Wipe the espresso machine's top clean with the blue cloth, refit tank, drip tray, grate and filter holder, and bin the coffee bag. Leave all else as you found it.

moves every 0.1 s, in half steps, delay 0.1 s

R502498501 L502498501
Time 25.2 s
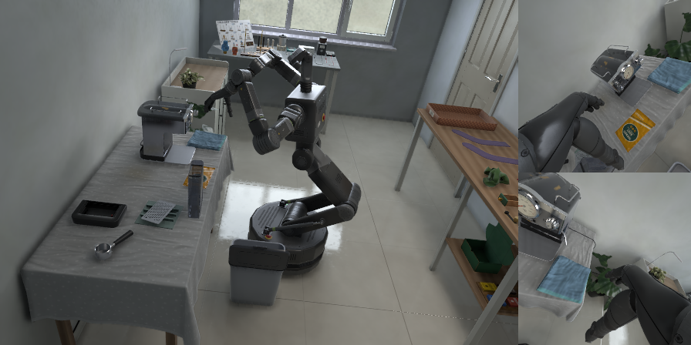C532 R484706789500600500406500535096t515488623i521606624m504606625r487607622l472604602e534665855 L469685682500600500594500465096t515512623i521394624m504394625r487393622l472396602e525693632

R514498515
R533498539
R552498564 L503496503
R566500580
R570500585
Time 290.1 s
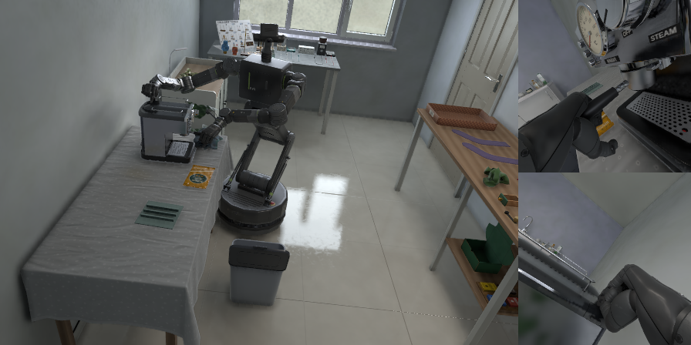C532 R372708747499559419499419441000t520545580i517548624m506544574r490540566l478539560e400724866 L443758727464590474534538586011t515486624i520460565m505460564r490462559l479462554e543707739

Ri499504501 L499498497501496503500
Rt502488507i499503500 L496498499
Ri500501500 L494498500502496501500
L492498499502496501500
L491498501502496501500
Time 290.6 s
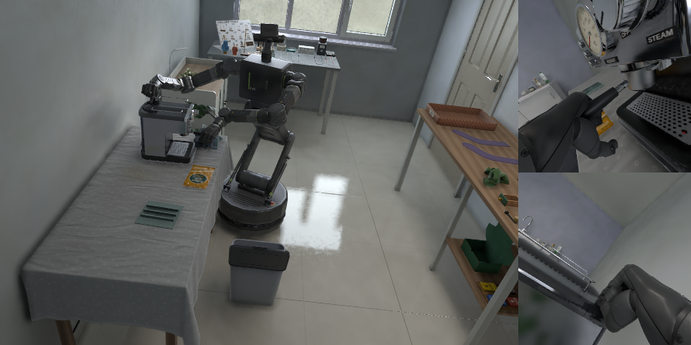C532 R372708747499559419499419441000t520545580i517548625m506544574r490540566l478539560e400724866 L442758727464589474532538587011t515486624i520460564m505460564r490462559l479462554e542708740

L490496505
hold
hold
hold
Ri499503501 L495494502
L499494502
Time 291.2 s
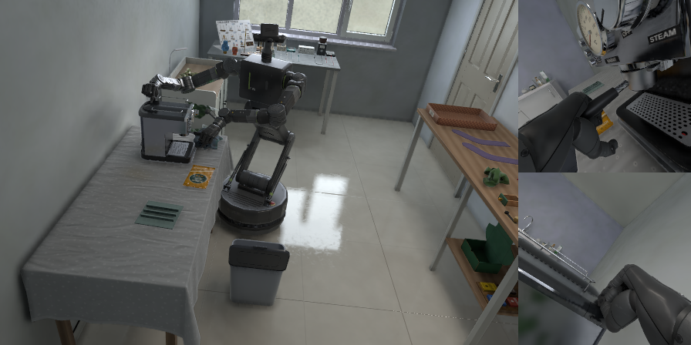C532 R372708747499559419500419441000t520546580i517548625m506544574r490540566l478539560e400724866 L442758727463589474531538587011t515486624i520460565m505460564r490462559l479462554e542708740

Ri500502500 L502494501501496498500
Ri500499499 L504496499501494498500
Ri500498499
Ri500498500
L499496497
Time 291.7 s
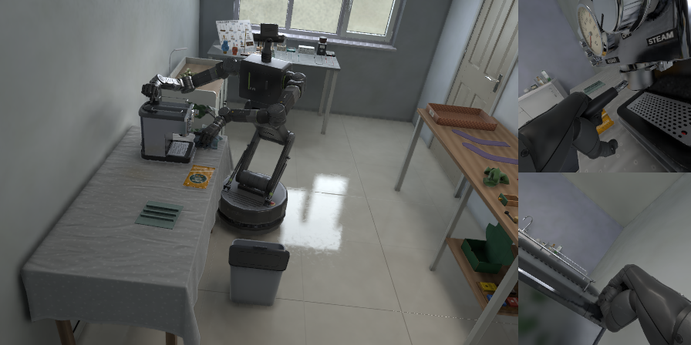C532 R372708747499559419499419441000t520546580i517550625m506544574r490540566l478539560e400724866 L443758728464590473530538587011t515486624i520459565m505460564r490462559l479462554e542708740

L496498499
L492498497
Ri500498499 L490498499
L490496499
Rt502488507 L487496500
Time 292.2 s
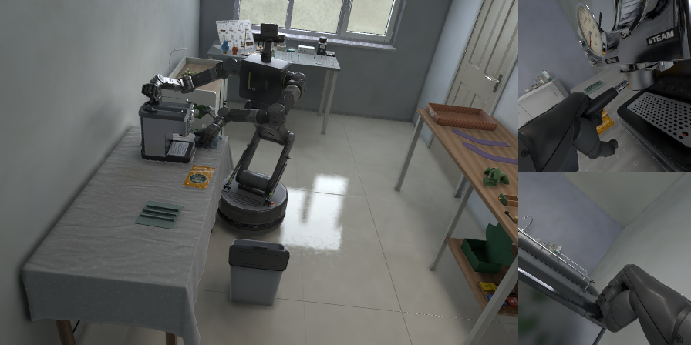C532 R372708747499559419500419441000t520546580i517548625m506544574r490540566l478539560e400725866 L442758728464589473530538588011t515486624i520459565m505460564r490462559l479462554e542708741

Ri500498499
Ri501496499
Ri501497499
hold
R510538489i500498499
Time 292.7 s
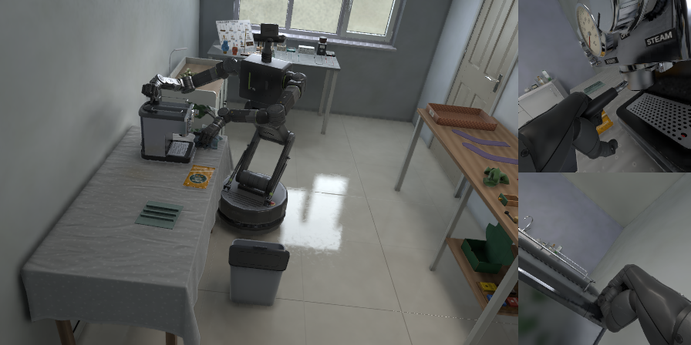C532 R372708747499559419500419441000t520546580i517548625m506544574r490540566l478539560e400725866 L442758728463589473529539587011t515486624i520459565m505460564r490462559l479462554e541709741

Ri499500500 L487496500
R510538489i500499500 L482496502
Ri499500500 L477496505
R510538489i500499500 L475496506e473490510
L472496507
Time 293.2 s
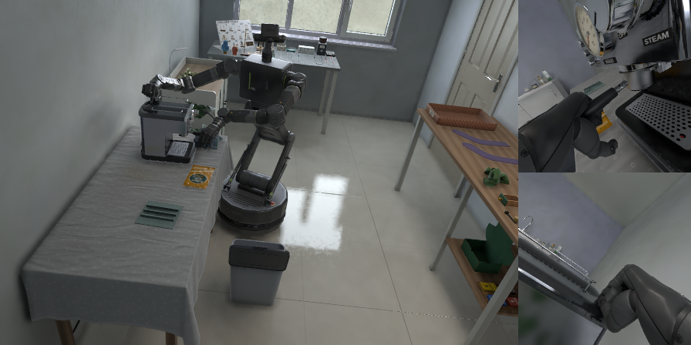C532 R372708747499559419500419441000t519546580i517548625m506544574r490540566l478539560e400725865 L441758728462589473529539588011t515486624i520460565m505460564r489462559l479462554e540709741

L470494509
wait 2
R510540489
Ri500498499
Rt503488508
Ri500497499 L475494506
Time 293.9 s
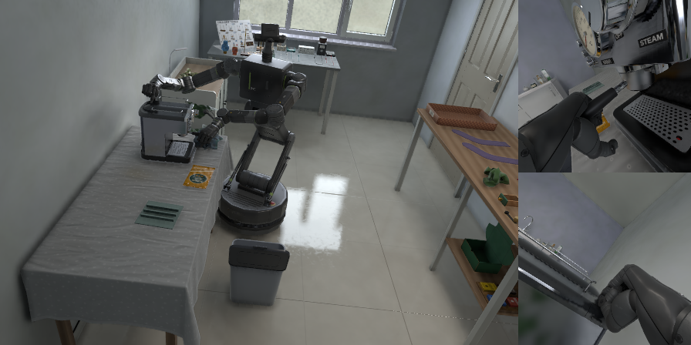C532 R372708747499559419500419441000t519546580i517548624m506544574r490540566l478539560e400725866 L440759728461588473528539588011t515486624i520460565m505460564r489462559l479462554e539709742

R508540488i499500500 L470494507
Rt504488508i500499500 L468492508
Ri500498499 L468492508
L468494508
L468494508
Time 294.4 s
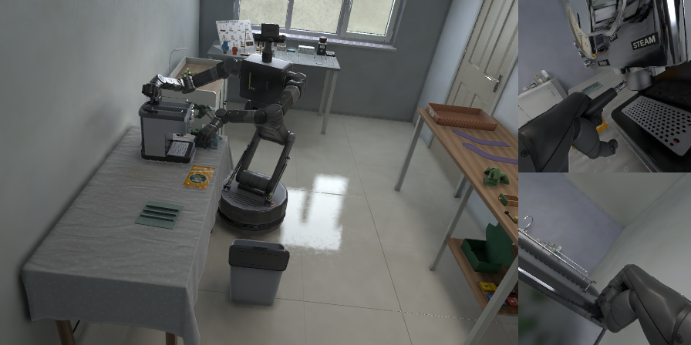C532 R372708747499559419500419441000t519546580i517548624m506544574r490540566l478539560e400725865 L437759728461588473528539588011t515486624i520460565m505460564r489462559l479462554e537710743

Ri500499500 L472492507
Ri499500500
Rt504489507i500499499
Ri500497499
Rt505489507i500499499 L477492505
L473492505
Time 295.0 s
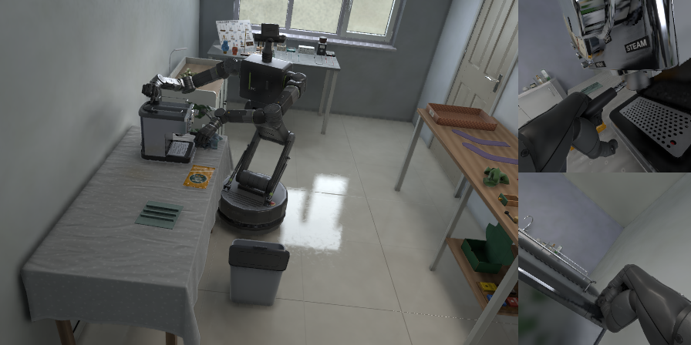C532 R372708747499559419500419441000t520546580i517547624m506544574r490540566l478539560e400725865 L436759729461588473528539588011t515486624i520460565m505460564r489462559l479462554e537710743

L470492507e471500516
Ri500500499 L468492506e471506517
Ri500499500 L468494506e470506519
L466492505e470504519
Rt503489507i500500499 L468492506e470502519
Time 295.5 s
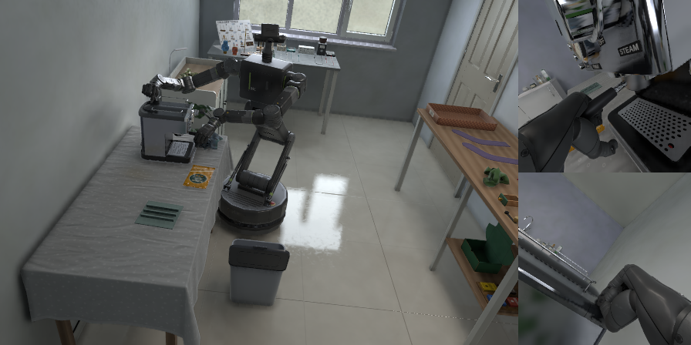C532 R372708747499559419500419441000t520546580i517548624m506544574r490540566l478539560e400725865 L434759729461588473528539588011t515486624i520460565m505460564r489462559l479462554e535713745

L472492507e471498516
hold
Ri500501500
Ri500499500
Ri500499500
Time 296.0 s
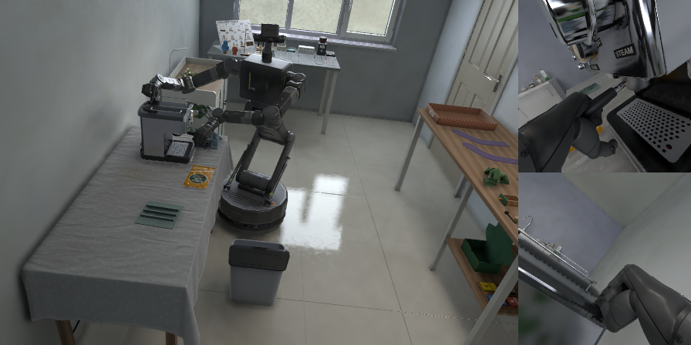C532 R372708747499559419500419441000t520545580i517548624m506544574r490540566l478539560e400725866 L433759728461588474528539588011t515486624i520459565m505460564r489462559l479462554e535714746

Ri499500500
Rt503489508i500499500
Rt502489508
hold
hold
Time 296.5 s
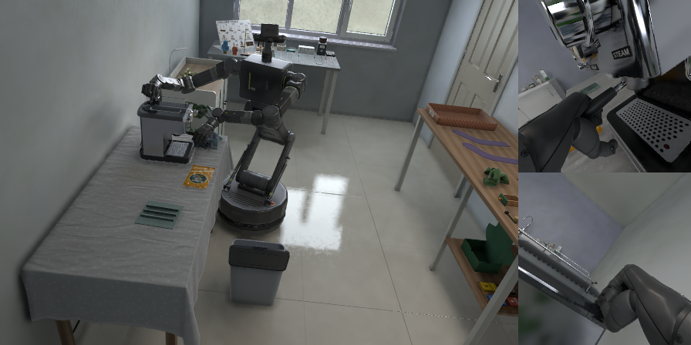C532 R372708747499559419500419441000t520546580i517549625m506544574r490540566l478539560e400725866 L433759728461588474528539588011t515486624i520459565m505460564r489462559l479462554e534714746

hold
hold
Rt504489508
Ri500498499
hold
Ri500497499
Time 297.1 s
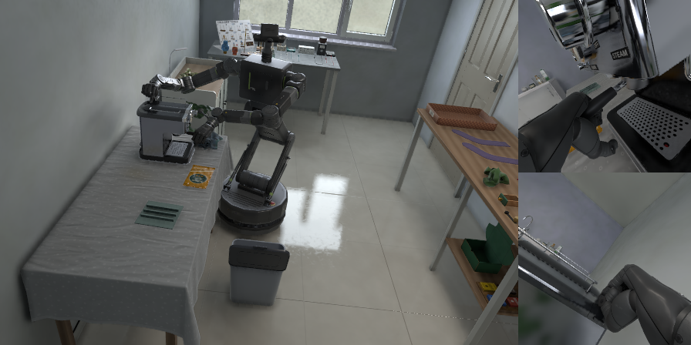C532 R372708747499559419500419441000t519546580i517549625m506544574r490540566l478539560e400725866 L432759728462589474528538588011t515486624i520459565m505460564r489462559l479462554e534714746

Ri499500500
Ri500499500
R513536487i501496499
R515528488t505488508
hold
R513534487 L487494508
R510538489i500498499
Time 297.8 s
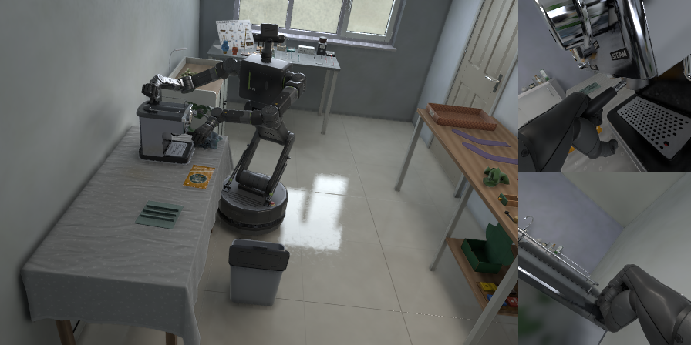C532 R372708747499559419500419441000t521545581i518547624m506544574r490540566l478539560e400725866 L432759728462589474528538588011t515486624i520459565m505460564r489462559l479462554e534714746

R512540489t503489507
hold
Rt503489507i500499499
hold
R512540489t503489506i499500500 L487494508
R512542489i499502501 L484494509e483502513
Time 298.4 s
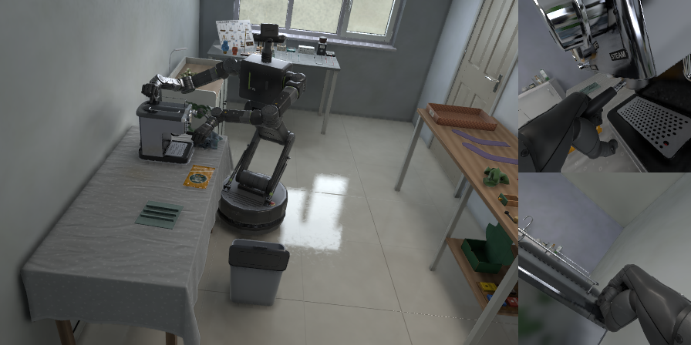C532 R372708747499559419500419441000t521546580i517548624m506544574r490540566l478539560e400725866 L432759728462589474528538588011t515486624i520459565m505460564r489462559l479462554e534714747

R510546489i500496498 L482496511e482508515
Ri500497499 L480498510e482510517
R505548487t500490507i500497499 L480496510e482508515
Ri501492497
R506550487t499490507i501494498
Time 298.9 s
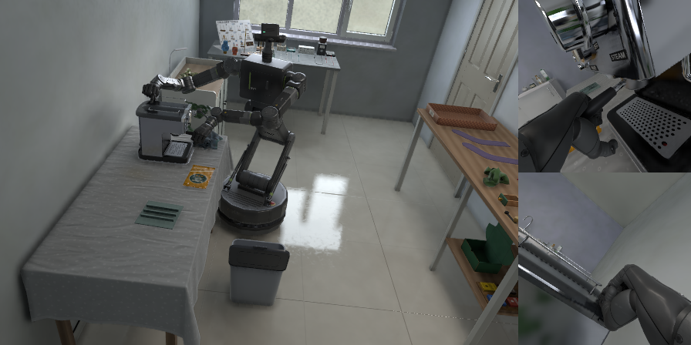C532 R372708747499559419500419441000t523547579i517549625m506544574r490540566l478539560e401725866 L431759729462589474528538588011t515486624i520459565m505460564r489462559l479462554e533717748

R507550486i501493497
Rt499490507i501492497 L483496507
R507552486t498490507i502491496
hold
Rt498488508i502490496
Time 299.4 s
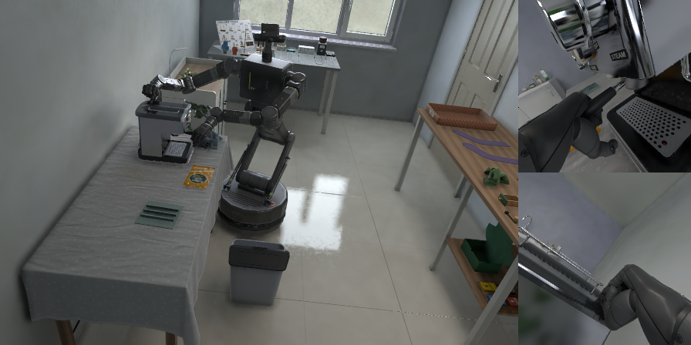C532 R372709747498558419499419442000t522548578i517550625m506544574r490540566l478539560e401726866 L431759729462589474528538588011t515486624i520459565m505460564r490462559l479462554e533717749

Ri501491496
Ri501490496
Ri502489496
Ri503485494
L490496505
Ri503486494 L496496507
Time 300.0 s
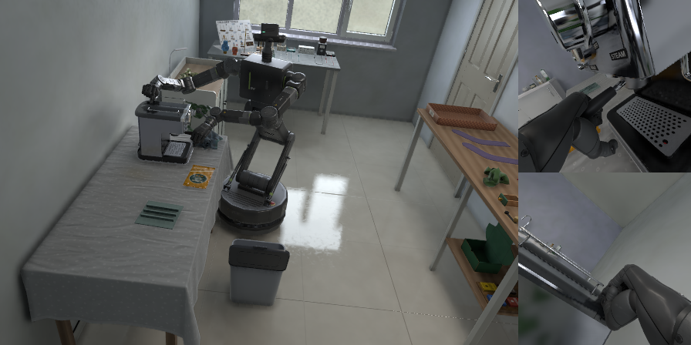C532 R372709747498558419499419442000t521548578i517549625m506544574r490540566l478539560e401726866 L430759729463589473528538588011t515486624i520459565m505460564r490462559l479462554e532717749

Ri503485493 L500498506
R510552489 L502498505
Ri503487494 L505500504
Ri502488495 L508502503
L508502503
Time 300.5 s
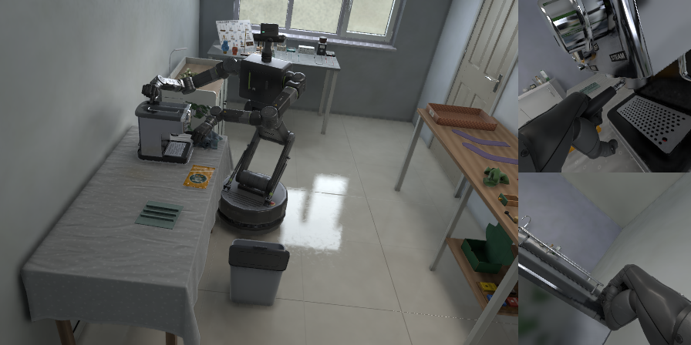C532 R372709747498558418499418442000t522548578i518549625m506544574r490540566l478539560e401726866 L431758730464590474529537588012t515486624i520458565m505460564r490462559l479462554e533717748

Ri502483492
Ri503485494 Li500500498m500501500r501500500
Li500500497
L503504499t500502500i500502500m500502505r501502505l501502504
Lt500498500i500504527m500493541r499496539l501499532
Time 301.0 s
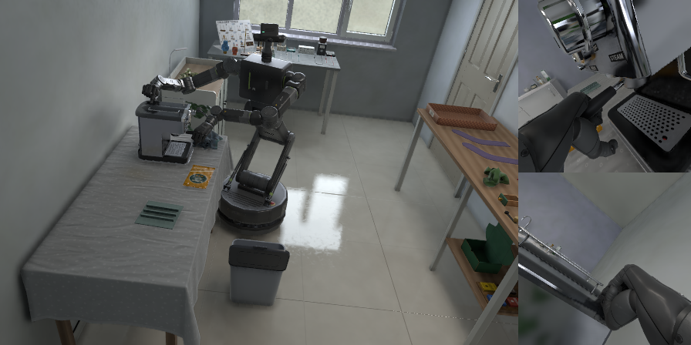C532 R372709747498558418499418442000t522548578i517549625m506544574r490540566l478539560e401726866 L432758730465590474529537588011t515486624i521459565m505461565r491463560l479463555e533717748

Lt500493501i500482554m499467560r497464561l495471552
Ri503485493 Lt500492500i500465553r496461550l492459545
L499504497498502499500
Lt500502500i500486508m498494503
Ri502487494 L497502497500500500500t500506500i500496502m499498500
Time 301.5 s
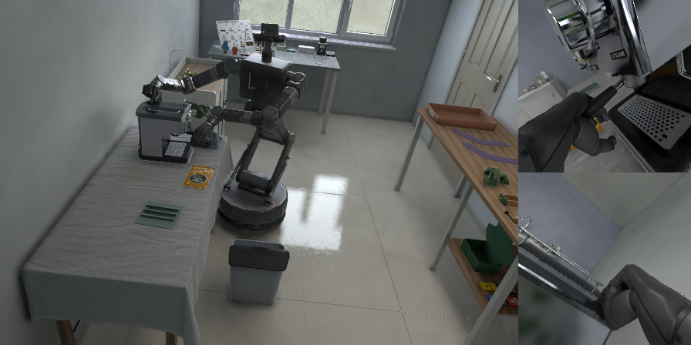C532 R373709747498558418499418442000t522548578i517549625m506544574r490540566l478539560e401726866 L433758731465590473530538587034t515479624i521430624m505429625r487429621l473427609e534717748

Ri502488495 L497502497t499500500
Rt498487509 Lt500496500m500499500
Ri502488495
Lt500498500
hold
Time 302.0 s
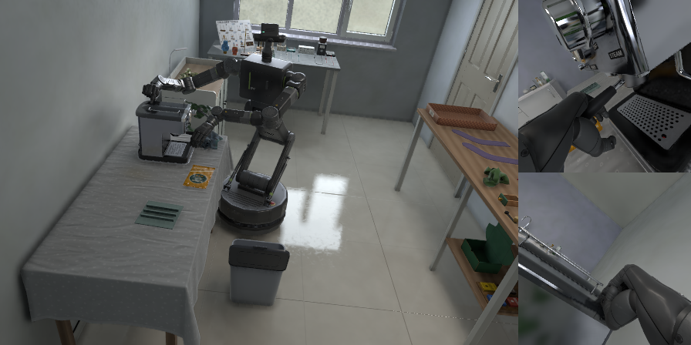C532 R373709747498558418499418442000t521548578i517549625m506544574r490540566l478539560e401726866 L432758731464589473530538588035t515478624i521429626m504428625r487428621l472426609e534717748

hold
hold
Rt499487509
L496504494
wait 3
L520502496
L544504494
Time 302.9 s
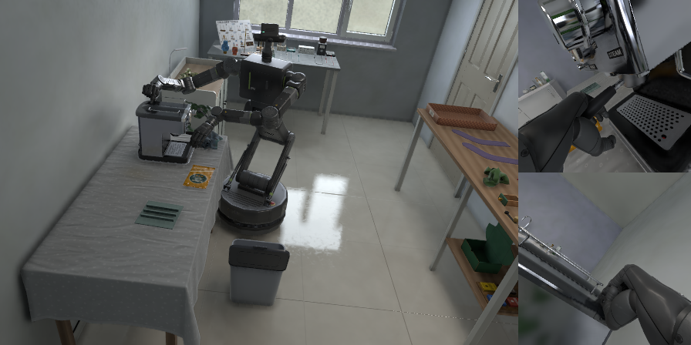C532 R372709747498558418499418442000t522548578i517549625m506544574r490540566l478539560e401726866 L432759730464589473530538587035t515478624i521429626m504428625r487428621l472426609e535717747

L558504492e552502471
L560502493e554498472
L560490487e557492471
L558476478e558486471
L550460471e556476473
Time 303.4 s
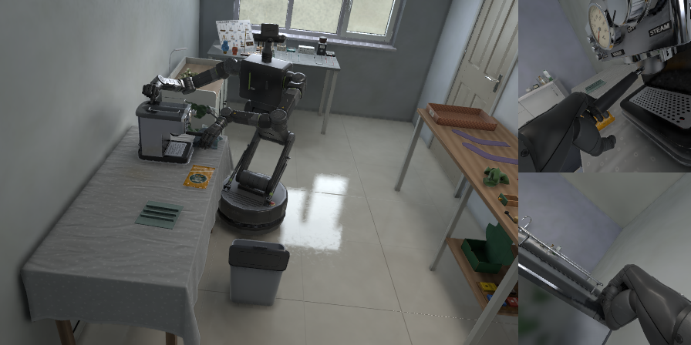C532 R372709747498558418499418442000t522548578i517549625m506544574r490540566l478539560e401726866 L449757729464589473529538587035t515478624i521429626m504428625r487428621l472426609e550716740

L545452467e551470475
L534458469
L523472476
L512484485
L503494491
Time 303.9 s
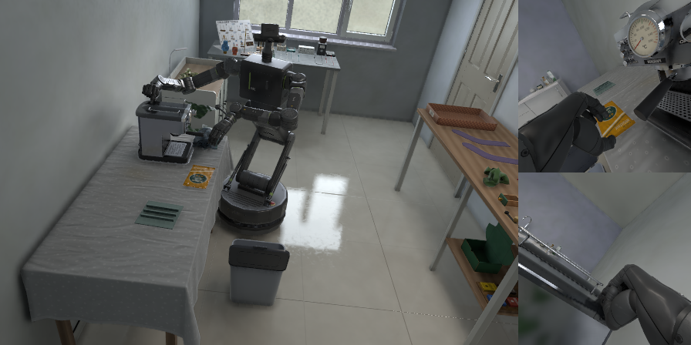C532 R373709747498558418499418442000t522548578i517549625m506544574r490540566l478539560e401726866 L459747722464589473530538587035t515478624i521429626m504428625r487428621l472426609e560711736

L498500495
hold
L497502497
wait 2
L482494515t500505500i500494500m500495500r500495500l500495500
L466484533t500507500i500492500m500492500r500492500l500493500
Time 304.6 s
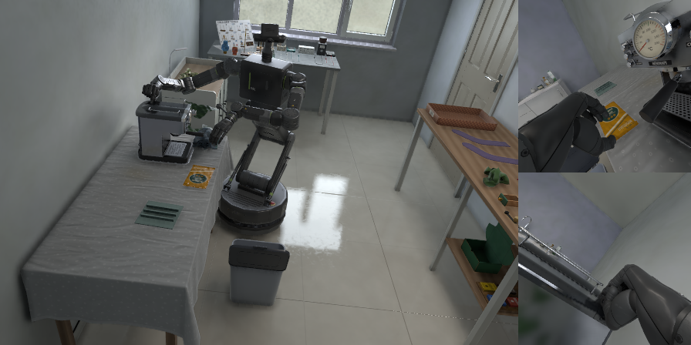C532 R373709747498558418499418442000t521548578i517549625m506544574r490540566l478539560e401726866 L458745723464589473530538588037t515479624i521427626m504427625r487427621l472424609e559711736

L455480544e448492510
L454480541m500497500r500497500e446488511
L452484534
L450490523t500501500
Rt500487509 L450496510
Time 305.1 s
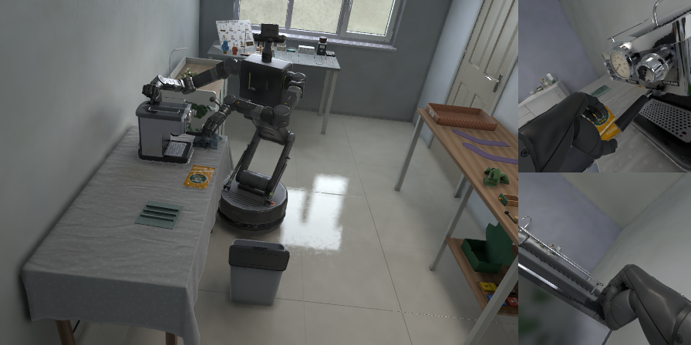C532 R373709747498558418499418442000t521548578i517549625m506544574r490540566l478539560e401726866 L447740733465589473530538588049t515485624i521421626m504421625r487420621l472419609e545709739

L453500501
L465502492
L477502486
L489502483
L495502484e501492498
